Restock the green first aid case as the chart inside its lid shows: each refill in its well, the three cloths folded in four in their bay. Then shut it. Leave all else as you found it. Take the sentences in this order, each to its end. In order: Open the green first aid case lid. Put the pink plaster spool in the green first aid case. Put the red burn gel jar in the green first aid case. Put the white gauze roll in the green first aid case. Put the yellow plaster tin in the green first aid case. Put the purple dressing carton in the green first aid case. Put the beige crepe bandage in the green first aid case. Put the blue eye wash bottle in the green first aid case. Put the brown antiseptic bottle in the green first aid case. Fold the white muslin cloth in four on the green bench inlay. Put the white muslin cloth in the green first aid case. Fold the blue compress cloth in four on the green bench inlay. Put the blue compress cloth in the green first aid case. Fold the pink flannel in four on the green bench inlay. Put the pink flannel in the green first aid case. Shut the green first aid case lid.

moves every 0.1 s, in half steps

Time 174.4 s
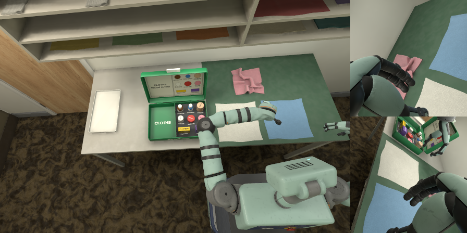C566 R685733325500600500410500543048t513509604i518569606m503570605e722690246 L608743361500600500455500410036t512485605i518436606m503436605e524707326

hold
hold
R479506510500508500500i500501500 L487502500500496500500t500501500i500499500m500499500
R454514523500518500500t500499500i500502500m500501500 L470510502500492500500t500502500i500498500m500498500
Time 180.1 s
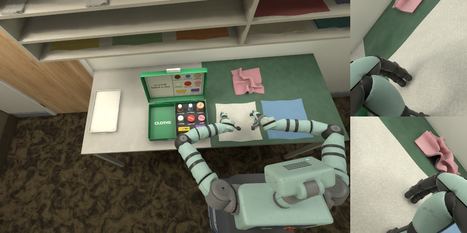C566 R613795369500600500491500600051t513511605i517574607m504574605e684732323 L563795368500600500498500400059t512495605i518423606m503424605e496735315

R502502499t501514498i500491499m500494499 Lt501507499i500498499
Rt501506499i500493499m500497500 Lt501500500i500499500m500501500
Rt500495500i500498499m500501500 Lt501491500i500504500m500503500
Rt499485501i500502500m500504501 Lt501484500i500509500m500505500
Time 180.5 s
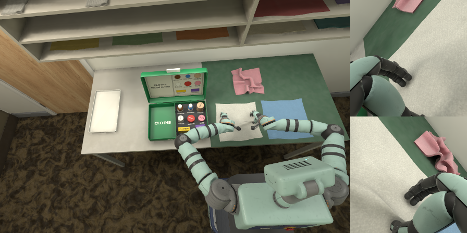C566 R613795369500600501491499600040t513519604i517572606m504571605e684732323 L563795368500600500498500400060t513497604i518424605m503424605e496735315

Rt499483501i500503500m500505501 Lt501484500i500509500m500505500
Rt499483500i500503499m500505500 L502500499500498500500t500488500m500506500
Rt500484500m500505500 L500502500t500492499i500505500m500505500
Rt500487499i500501500 Lt500495499
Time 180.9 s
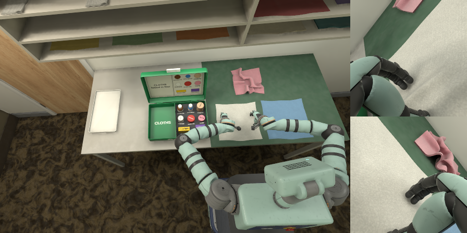C566 R613795369500600500491500600058t513504605i517575605m504574605e684732323 L564795368500600500499500400045t513488604i518430605m503431605e496735315

Rt500490499m500504500 Lt500497500
Rt500503500i500496500m500499500 Li500501500
Rt500516500i500491500m500496500 Lt500503500i500499500m500498500
Rt501524500i500487500m500494500 Lt500507500i500497500m500495501
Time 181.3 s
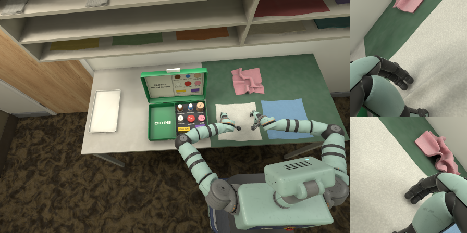C566 R613795369500600500491500600056t512504604i517571605m504573605e684732323 L564795368500600500499500400043t513487604i518431605m503431605e496735315

Rt501524498i500487499m500493499 Lt500508500i500496500
Rt501518498m500494499 Lt500509500i500495500m500496500
Rt501511498i500494499m500494500 Lt500507500m500496500
Rt500505500i500497500m500494501 Lt500506500i500497500m500495500
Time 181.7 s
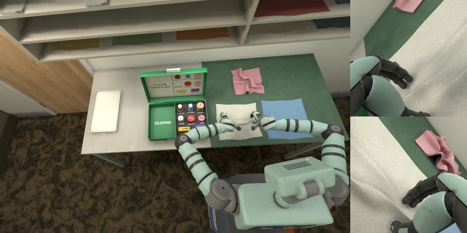C566 R613795369500600500491500600030t513520603i517560604m504565604e684732323 L563795368500600500499500400052t513492604i518427605m503428605e496735315

Rt500501500i500499500 Lt500507500
hold
Rt500499500m500496500 Lm500497501
Rt500498501i500501501m500498500 Lt500497500i500502500m500501500
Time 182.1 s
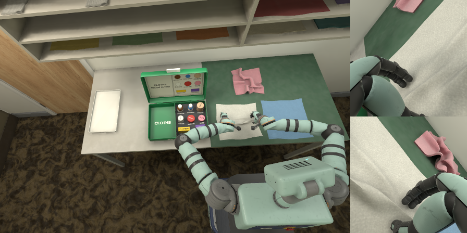C566 R613795369500600501491499600029t513520604i517559604m504563605e684732323 L563795368500600500499500400058t512497604i518427605m503426605e496735315

Rt500494501i500505501m500502500 Lt501487500i500507500m500504500
Rt500489501i500510501m500506500 Lt501478498i500512499m500507499
Rt500487500i500511500m500508500 Lt501476497i499514499
Rt499487500i500511500m500507500 Li500511499m500507500
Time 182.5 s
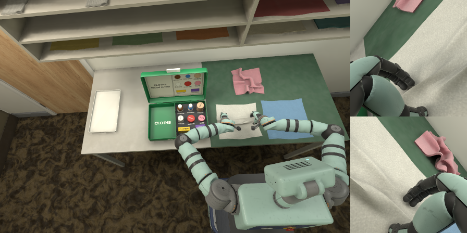C566 R613795369500600500491500600042t513514604i517567605m504569605e684732323 L563795368500600500499500400032t513479603i518437605m503432604e496735315

Rt499488500i501509500m500503500 Lt501489498i500507499m500506500
Rt500490500i501507500m500502500 Lt499512502i500495501m500500501
Rt500493500i501507500 Lt499519503i500488501m500494501
Rm500502501 Li500486501m500493501
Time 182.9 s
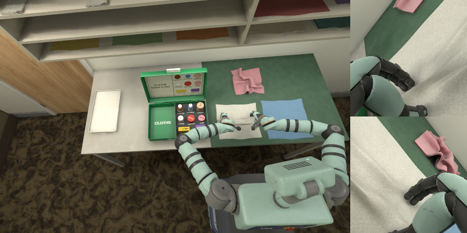C566 R613795369500600500491500600055t513503604i518571605m504571605e684732322 L564795368500600500499500400038t513484604i518434605m503432605e496735315

Rt500499500 Lt500512500i500487500m500494500
Rt500503500i500501500 Lt500510500i500491499m500497500
R500498500t500511500i499492500m500498500 L500498500t500511499i500497499
R500498497t501517500i499487500m500496500 Lt500511500i500503500
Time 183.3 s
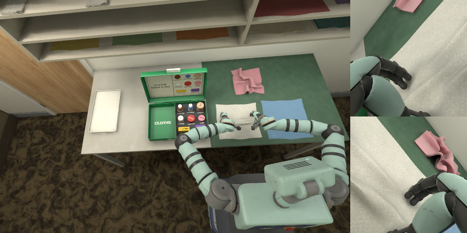C566 R613795369500600500491500600050t513508604i518570605m504570605e684732323 L563795368500600500499500400054t513494604i518424605m503430605e496735315

Rt501518499i500487499m500495499 L500498497t500507500i500505501
Rt501516498i500489499m500493499 Lt500499500i500505500
Rt501514497i500490498m500492499 Lt500496500m500498500
Rt499490501i500508501m500503501
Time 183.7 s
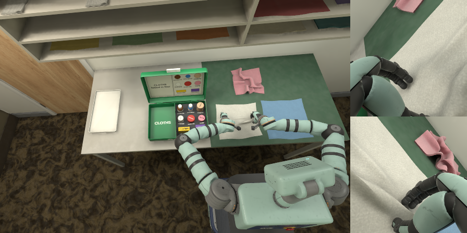C566 R613795369500600500491500600022t514525603i517557604m504562604e684732323 L563795368500600500499500400053t513495604i518429605m503429605e496735315

Rt499483501i500513501m500508501 Lt500497500
Ri500514501 Lm500498501
Rt500488500i500510500
Rt500495500i500507500
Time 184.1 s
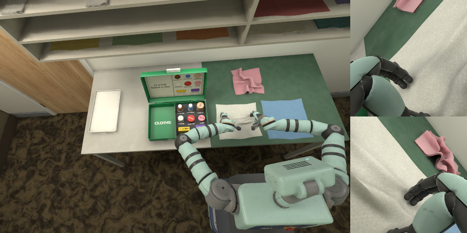C566 R613795369500600500491500600052t513507604i517571605m504570605e684732322 L563795368500600500499500400051t513493604i518429605m503428605e496735315

Rt500499500i501506500m499502500
Rt500501500i500502500
Rt500502500i500498500
hold
Ri500497500m500502501
Lm500499500
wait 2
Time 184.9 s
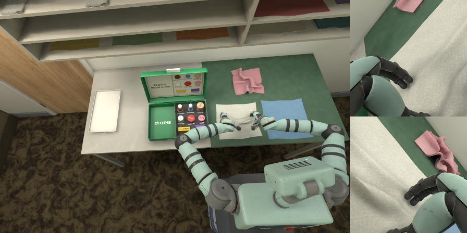C566 R613795369500600500491500600051t513507604i518571605m503571605e684732322 L563795368500600500499500400051t513493604i518429605m503429605e496735315

R500502500503500500500 L499500498502500499500
R500504500 L499502498504500499500
L499504498
L499504498m500501500
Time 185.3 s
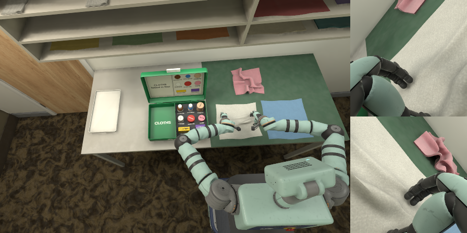C566 R613795369500600502491498600051t512507604i518571605m503571605e684732322 L563795368500600502499502400052t513493604i518429605m503428605e495736314

R500504500
Rt500506500i500496500m500496500 Lt500495500i500505500m500504500
Ri500495500m500495500 Lt500494500i500506500m500505500
Ri500495500 Lm500505500
Rt500501500i500495500m500495500 Li500505501m500505500
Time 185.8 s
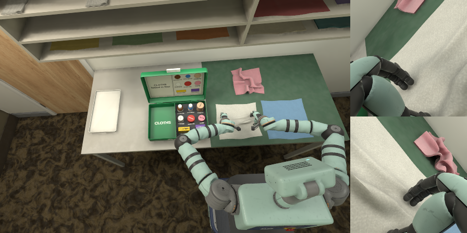C566 R613795369500600501491499600048t512507604i518567605m503570605e684732322 L563795368500600502499502400047t513492604i518434605m503431605e495736314

Ri500495500m500495500 Li500505501m500505500
Ri500495500m500495500 Lt500494500m500505500
Ri500495500m500499500 Lt500498501i500506500m500505500
Ri500495500 Lt500499500i500508499m500505499
